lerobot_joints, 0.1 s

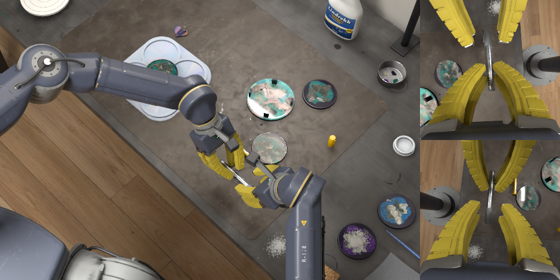R joints 4 43 1 112 -138 100 -73, 486 -351 99, 29 53 -80, 88 -48 0, 41. L joints 81 -14 -117 58 -68 53 -77, 518 -292 79, -24 -45 -86, -88 47 0, 12. Camera -208 -490 1634, 45 16 -88, 29 -96 -2
{"right_j1.pos": 3.6, "right_j2.pos": 43.2, "right_j3.pos": 0.8, "right_j4.pos": 112.4, "right_j5.pos": -138.3, "right_j6.pos": 99.8, "right_j7.pos": -73.3, "right_grip.pos": 37, "left_j1.pos": 80.9, "left_j2.pos": -13.9, "left_j3.pos": -117.2, "left_j4.pos": 58.5, "left_j5.pos": -67.6, "left_j6.pos": 52.9, "left_j7.pos": -77.2, "left_grip.pos": 11}

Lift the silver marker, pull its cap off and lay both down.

{"right_j1.pos": 3.9, "right_j2.pos": 41.8, "right_j3.pos": -0.8, "right_j4.pos": 111.5, "right_j5.pos": -139.6, "right_j6.pos": 98.4, "right_j7.pos": -72.8, "right_grip.pos": 36, "left_j1.pos": 80.9, "left_j2.pos": -13.9, "left_j3.pos": -117.2, "left_j4.pos": 58.5, "left_j5.pos": -67.6, "left_j6.pos": 52.9, "left_j7.pos": -77.1, "left_grip.pos": 7}
